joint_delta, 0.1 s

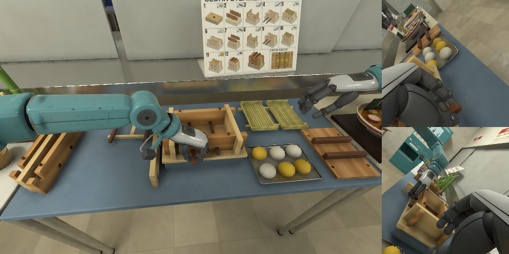R joints 110 72 -102 71 155 -80 -87, 501 -380 207, 8 40 -91, 17 90 41, 30, tips 15 24 125, 24 70 126, 6 69 126. L joints 100 22 -101 99 95 -41 -14, 461 -44 81, 3 -2 -100, -5 100 -3, 7, tips 15 -35 125, 24 -56 126, 6 -58 125. Torso joints 239. Base. Head -5 45. Camera 178 -8 496, 71 -7 -70, -9 -100 0

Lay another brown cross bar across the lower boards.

Rt500499500i500500500m500500500 L496498505486509495483493t502485495i498508497m499506497 B500500500 E500500
